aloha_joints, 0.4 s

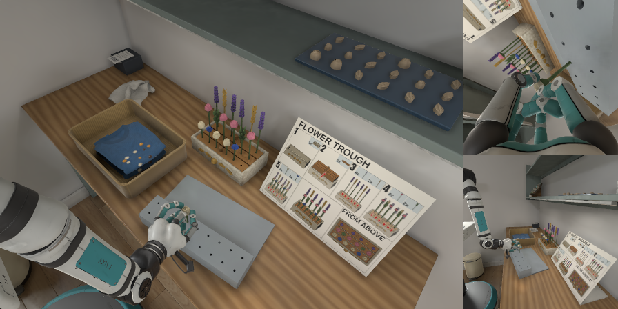R joints 39 41 128 -69 -65 -79, 566 -140 130, 85 39 -36, -42 91 0, 25, tips 0 -16 149, -11 3 116, 13 18 146, -13 18 146, 21 7 90. Torso joints 702. Base. Camera 379 -506 847, 46 46 -76, 72 -69 2
[0.685, 0.713, 2.232, -1.197, -1.126, -1.375, 0.16, 0.000, -0.016, 0.149, -0.011, 0.003, 0.116, 0.013, 0.018, 0.146, -0.013, 0.018, 0.146, 0.021, 0.007, 0.090, 0.702, 0.000, 0.000, 0.000]

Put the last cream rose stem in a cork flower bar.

[0.683, 0.588, 2.270, -1.237, -1.096, -1.283, 0.06, 0.000, -0.010, 0.146, -0.014, 0.004, 0.111, 0.011, 0.016, 0.144, -0.010, 0.015, 0.145, 0.020, 0.007, 0.094, 0.702, 0.000, 0.000, 0.000]
